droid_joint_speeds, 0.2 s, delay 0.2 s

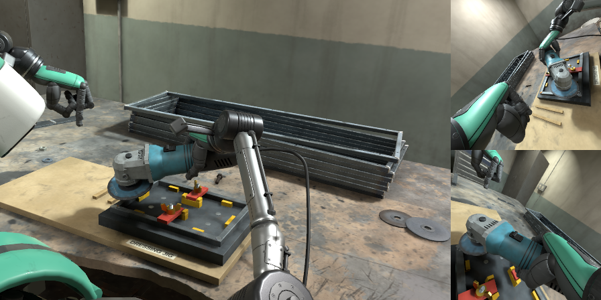R joints 93 26 -49 87 80 -64 -3, 654 28 136, 7 35 -94, 56 76 32, 21, tips 22 28 122, 20 71 124, 4 57 121, -12 64 120, -26 69 109. L joints 137 83 -88 111 107 -63 -4, 560 278 205, 19 -14 -97, -79 56 -24, 0, tips 21 -44 80, 18 -45 124, 6 -44 74, -10 -40 66, -23 -38 60. Torso joints 75. Base. Camera 6 -509 500, 77 53 -35, 59 -80 7

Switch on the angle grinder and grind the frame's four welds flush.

[-0.01, -0.01, 0.03, -0.05, 0.06, -0.01, -0.05, 0.94, 0.000, 0.000, 0.000, 0.000, 0.000, 0.000, 0.000, 0.000, 0.000, 0.000, 0.000, 0.000, 0.000, 0.000, 0.000, 0.00, -0.01, 0.00, 0.00, 0.00, 0.00, 0.00, 1.00, 0.000, 0.000, 0.000, 0.000, 0.000, 0.000, 0.000, 0.000, 0.000, 0.000, 0.000, 0.000, 0.000, 0.000, 0.000, 0.000, 0.000, 0.000, 0.00]
